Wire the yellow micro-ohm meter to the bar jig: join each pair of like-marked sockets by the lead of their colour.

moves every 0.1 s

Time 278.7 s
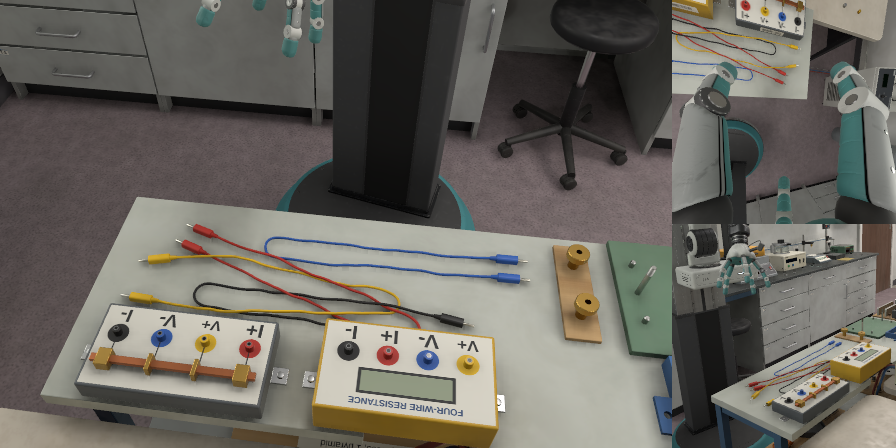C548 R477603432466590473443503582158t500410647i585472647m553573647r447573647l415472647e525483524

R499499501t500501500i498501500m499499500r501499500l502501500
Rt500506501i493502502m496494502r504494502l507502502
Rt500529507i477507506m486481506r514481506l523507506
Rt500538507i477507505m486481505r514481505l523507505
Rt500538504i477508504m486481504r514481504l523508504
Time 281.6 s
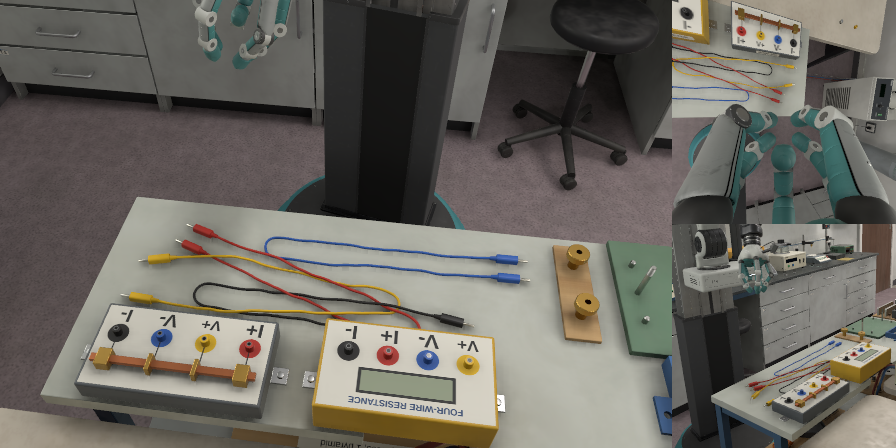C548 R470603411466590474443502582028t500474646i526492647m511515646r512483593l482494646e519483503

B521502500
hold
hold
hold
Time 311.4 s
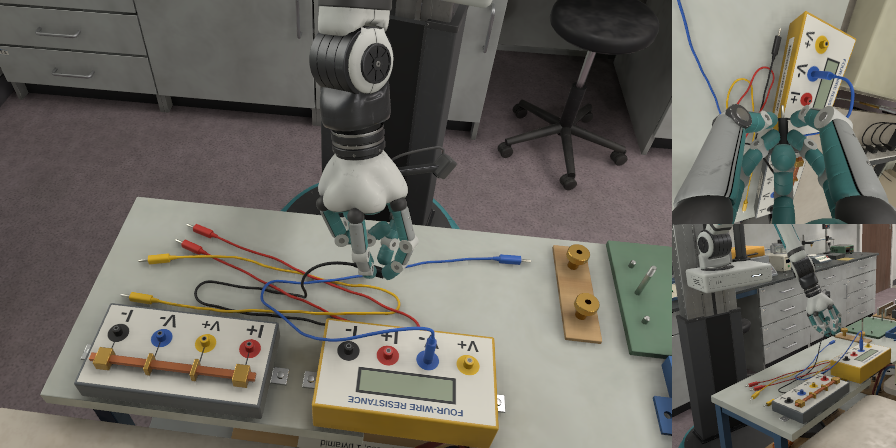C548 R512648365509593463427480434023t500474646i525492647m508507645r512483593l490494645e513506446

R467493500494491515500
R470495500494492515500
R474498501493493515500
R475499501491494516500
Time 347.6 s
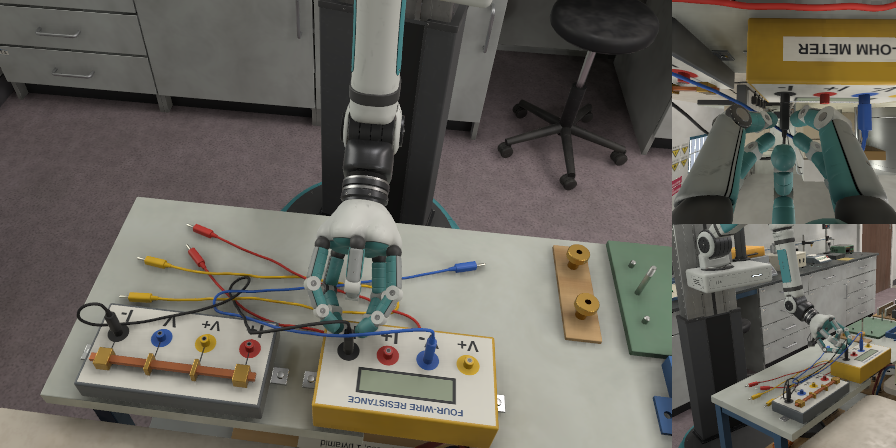C548 R508656348488548413554430453028t500474646i525491647m511515646r512483593l482494646e517527429

Rm499499501
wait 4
R500500501
hold
hold
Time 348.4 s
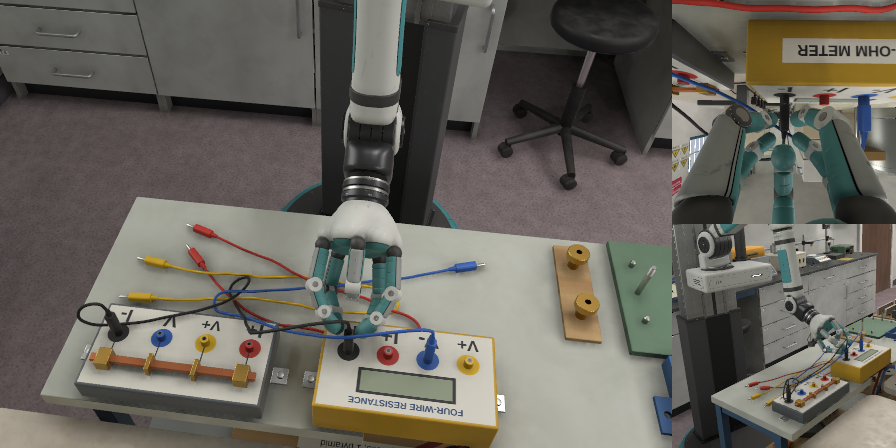C548 R508656348488548413554430453028t500474646i525491647m511515647r512483593l482494646e517527428

hold
R501491514502498500500
R501482527505497501500
R494477537510495503500
R486477540513493504500
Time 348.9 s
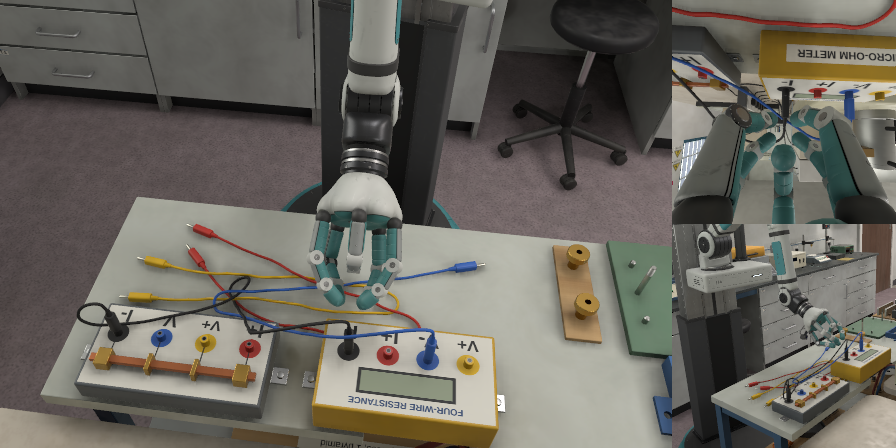C548 R508651357490555417557435451028t500474646i525491647m511515647r512483593l482494646e515518435

R476481536515492506500
R470486530516492507500
R468490526516492508500
R469491524515491509500
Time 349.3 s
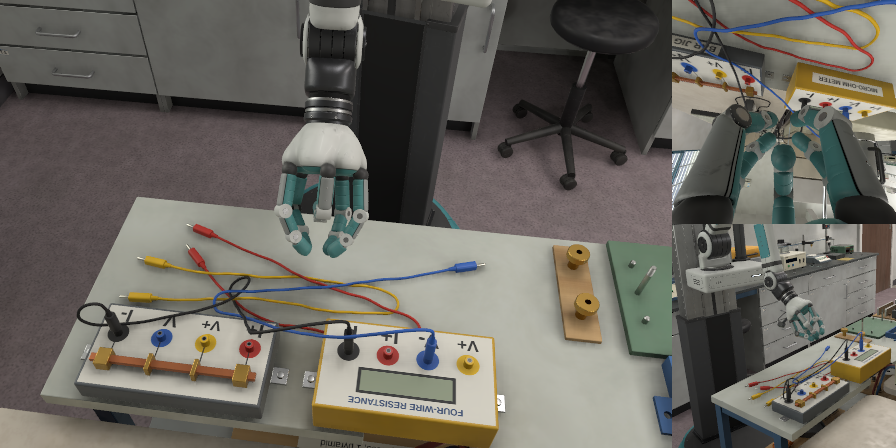C548 R497645371493571430569453445028t500474646i525491647m511515647r512483593l482494646e508504448

R470493524515490510500
R469495524514490510500
R470497523514491510500
R471498522514491510500
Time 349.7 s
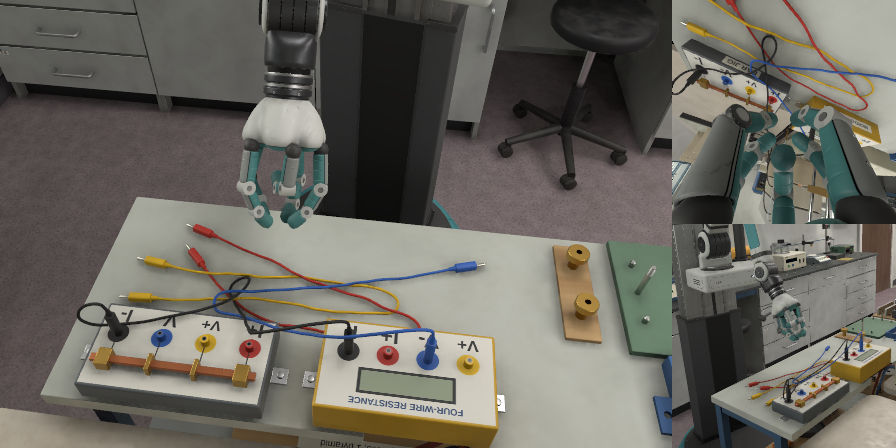C548 R484643381491583445582475449028t500474646i525491647m511515647r512483593l482494646e503499457

R474500520514491510500
R477500517514491509500
R484500512512494507500
R490500507510496505500
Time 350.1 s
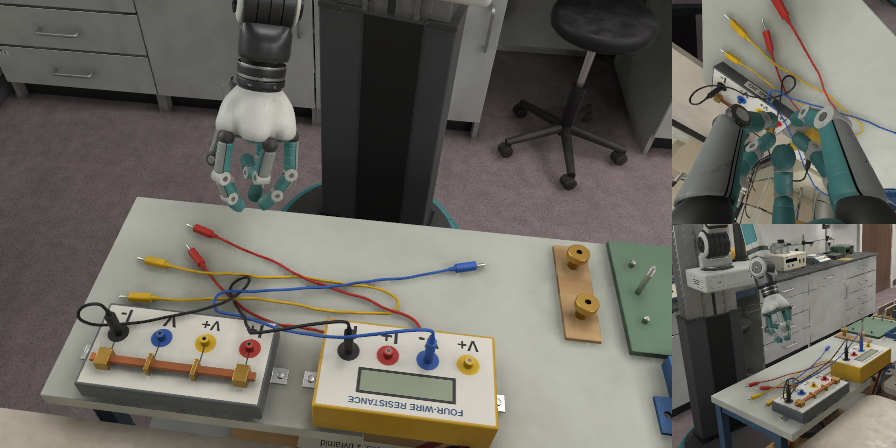C548 R475644389486591461590495457028t500474646i525491647m511515647r512483593l482494646e502498459

R494500505510497504500
R491501507511496504500
R484504512512494506500
R479507516514492508500
